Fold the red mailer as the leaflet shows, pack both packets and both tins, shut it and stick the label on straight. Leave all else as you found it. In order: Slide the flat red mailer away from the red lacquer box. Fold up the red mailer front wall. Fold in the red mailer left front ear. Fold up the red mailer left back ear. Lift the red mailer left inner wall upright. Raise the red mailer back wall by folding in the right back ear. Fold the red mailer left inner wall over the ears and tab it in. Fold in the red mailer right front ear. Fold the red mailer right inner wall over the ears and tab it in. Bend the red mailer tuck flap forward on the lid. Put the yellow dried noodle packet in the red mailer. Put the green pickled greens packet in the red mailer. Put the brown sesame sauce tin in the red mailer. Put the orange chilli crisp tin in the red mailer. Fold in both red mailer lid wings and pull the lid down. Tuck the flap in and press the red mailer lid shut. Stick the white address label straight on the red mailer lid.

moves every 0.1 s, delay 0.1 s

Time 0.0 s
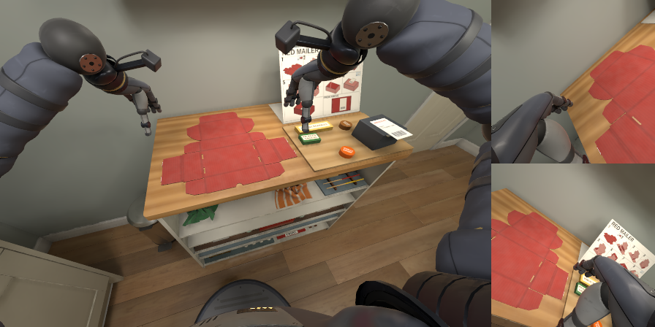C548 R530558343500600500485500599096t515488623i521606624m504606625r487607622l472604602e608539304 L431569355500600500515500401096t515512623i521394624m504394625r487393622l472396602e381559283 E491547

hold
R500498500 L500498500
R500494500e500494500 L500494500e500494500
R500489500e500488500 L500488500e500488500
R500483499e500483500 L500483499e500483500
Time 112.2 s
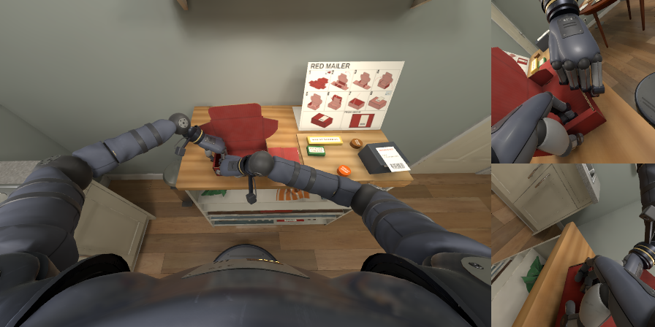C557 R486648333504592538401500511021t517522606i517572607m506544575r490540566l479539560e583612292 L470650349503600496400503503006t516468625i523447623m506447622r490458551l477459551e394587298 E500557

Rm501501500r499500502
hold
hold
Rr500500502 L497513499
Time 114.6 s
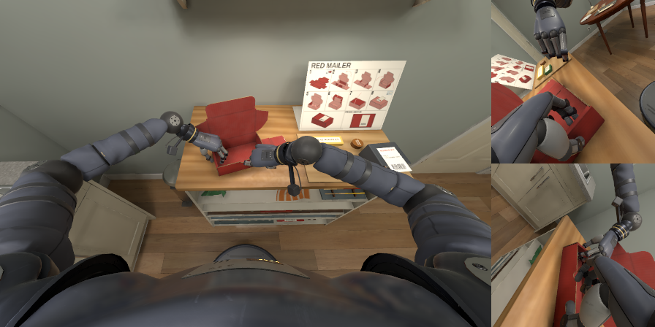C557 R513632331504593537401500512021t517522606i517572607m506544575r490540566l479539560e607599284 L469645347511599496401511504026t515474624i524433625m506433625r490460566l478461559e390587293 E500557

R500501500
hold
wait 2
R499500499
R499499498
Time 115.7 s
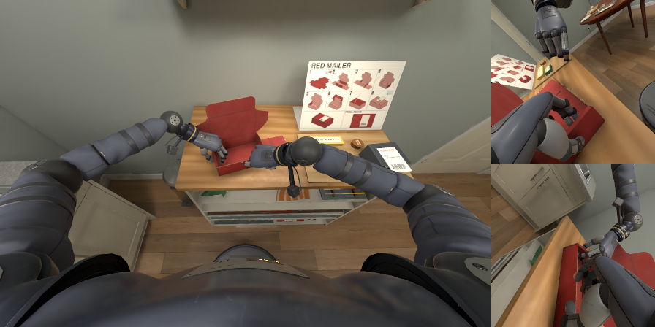C557 R512632330505593537401500512021t517522606i517572607m506544575r490540566l479539560e607599284 L469645347511599496401511503026t515474624i524433625m506433625r490460566l478461559e390587293 E500557

R507500495495513501500 L500501500501500504500
R508501493494516500500 L500501500500500505500i500505500m500505500
R508501493494516500500 L500501499500500505500t500496500i500505500m500505500
R508500494494516501500 L500501500500500504500t500496500i500505500m500505500
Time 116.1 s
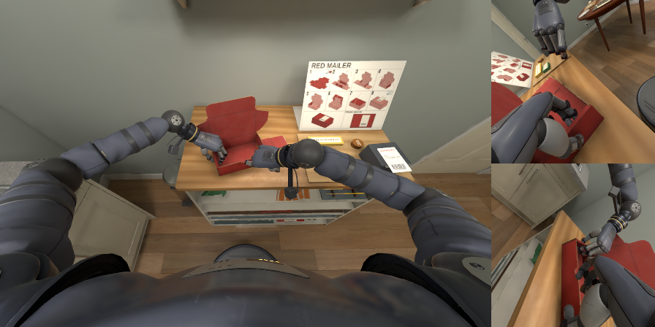C557 R515632328509595530404501528031t516515608i516579609m506544575r490540566l479539560e607601282 L468645347506600496400506503017t515470624i524438625m506437625r490460566l478461559e391586294 E500557

R508500494494516501500 L500501500500500502500t500496500i500505500m500505500
R507500493494516500500 L501501500500500502500t500501500i500501500m500506500e501495503
R507500493494515500500 L501501499500500502500t500501500m500505500
R508501494495515501500 L501500499m500506500
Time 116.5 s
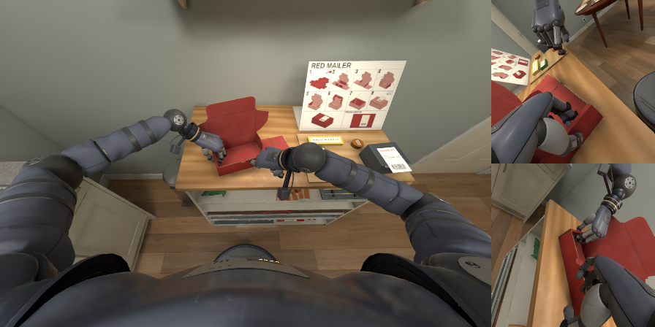C557 R519633325514597518414503551031t516515608i516579609m506544575r490540566l479539560e606603280 L468645347501600496400501503010t515468625i524441626m506444626r490460566l478461559e391584295 E500557

R508501494495516501500 L502500498500499501500t501489497i499506498m500503498r500500499
R508500494494516500500 L503500497t503472489i497514494m499510493r500500497l501500498
R508500493494515500500 L503500496500498500500t505459479i496521491m498516489
R508501493494515500500e499502500 L503500496t505458476i495523489m498518488r500500497l501499497
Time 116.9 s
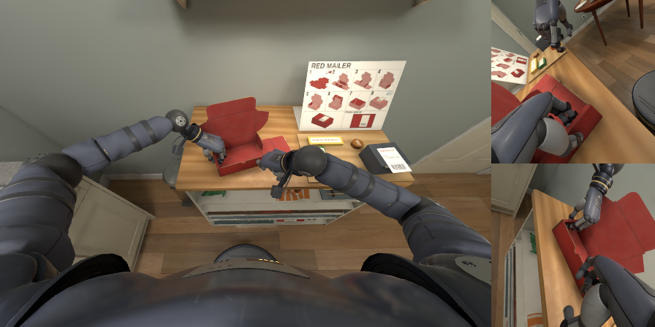C557 R522633322516599506429507570031t516515608i516579609m506544575r490540566l479539560e606605278 L469646346500600496400500502006t516466624i524442625m506448624r490460565l479461559e391584295 E500557

R508501494494516501500 L504500496500499500500r500500497
R509500494494516501500 L503499497500498500500i492517492m497521487r500500497l501500498
R509500494494516500500 L502499497t509459477m497522486r500500497l500500498
R508501494494515500500 L502500498r500500497l500500498
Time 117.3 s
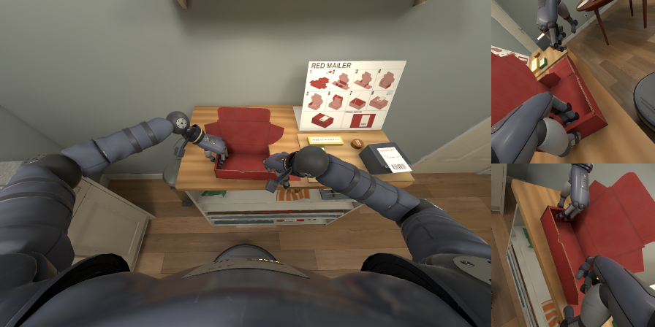C557 R526633318514599493447514584031t516515608i516579609m506544575r490540566l479539560e605607277 L470645344500600496400500499003t512464623i523447624m507446625r490460562l479460556e391584295 E500557

R508501494494515501500 Lt510459477i501518491l500500498
R508501493494516501500 Lr500499497l500499498
R509501493494516500500
R509500494494515500500
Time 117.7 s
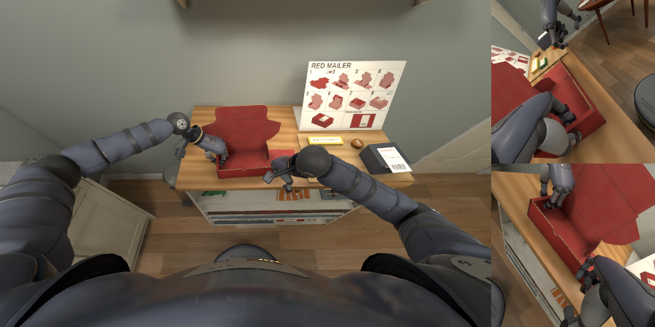C557 R530634315510598481469521593031t516515608i516579609m506544575r490540566l479539560e604609275 L471646344500600496400500499003t514464624i520446624m506447625r490460559l479460553e391584295 E500557

R509500493494515500500 Lt507459477r500499499l500499498
R509501493494516500500
R508501494495515501500e503498499
R505500497497509500500e505495502 Lr499498499
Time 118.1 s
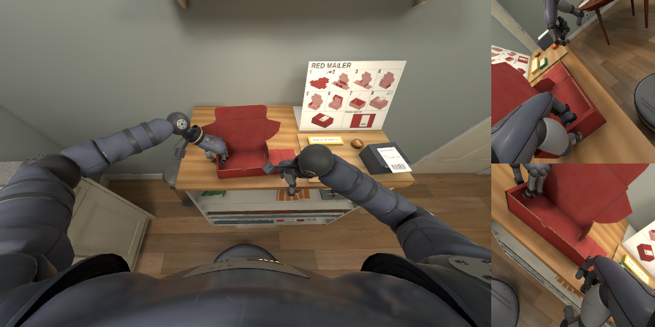C557 R533634312503595470491530595031t516515608i516579609m506544575r490540566l479539560e603610274 L471646344500600496400500499003t515464624i520446624m506447624r490459557l478459551e391584295 E500557

R502500499e502498501
hold
R500500500
hold
hold
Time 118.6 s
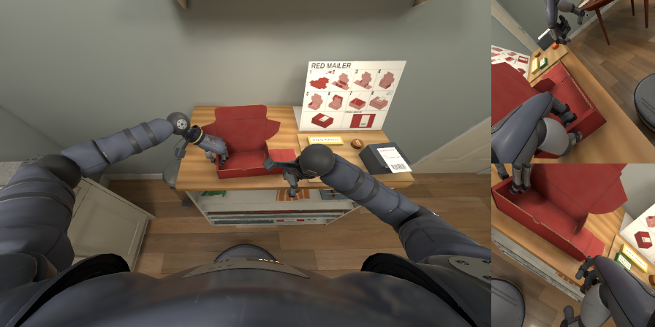C557 R535634311501595468499532595031t516515608i516579609m506544575r490540566l479539560e604609274 L471646344500600496400500499003t515464624i520446624m506447624r490457556l478458551e391584295 E500557

hold
R500499500
hold
Lt506459477
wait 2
R503504508501496501500 Lt502477491i500510496m499511494
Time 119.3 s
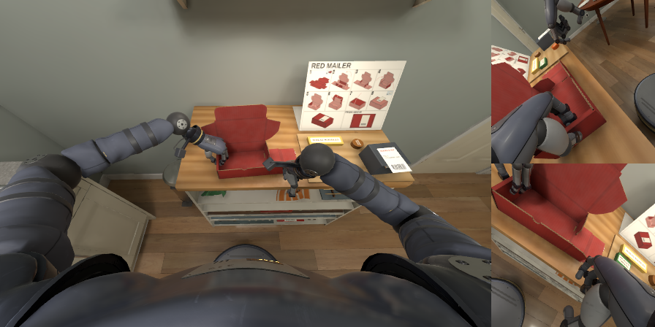C557 R535634311501595468499532595031t516515608i516579609m506544575r490540566l479539560e604609274 L471646344500600496400500499003t515464624i520446624m506447624r490457556l478458551e391584295 E500557

R505510515503492501500 Lt501500500i500501500m500501500
R504516511505494500500 L500498500t500501500i500499500m500499500
R502521503506498500500 L500495500501499500500t500502500i499497500m500497500
R500524499507500501500 L498485499502495498500t500502499i499496499m500496499
